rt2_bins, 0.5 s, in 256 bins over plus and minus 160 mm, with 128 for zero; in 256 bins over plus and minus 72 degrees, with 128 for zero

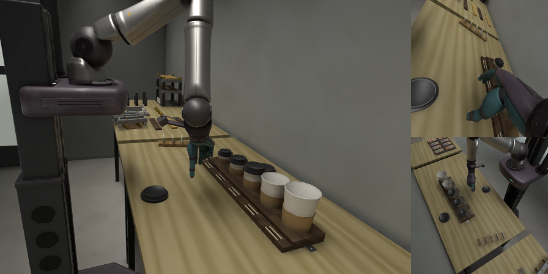R 352 -157 103, 1 0 -100, 52 86 0, 86, tips 15 -4 124, 24 97 125, 7 97 125, -10 40 66, -22 39 59. Base. Camera 68 -852 448, 39 87 -30, 92 -39 7

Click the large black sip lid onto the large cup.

0 52 145 97 128 128 131 27 128 128 128 128 128 128 128 128 128 128 128 128 128 128 128 128 128 128
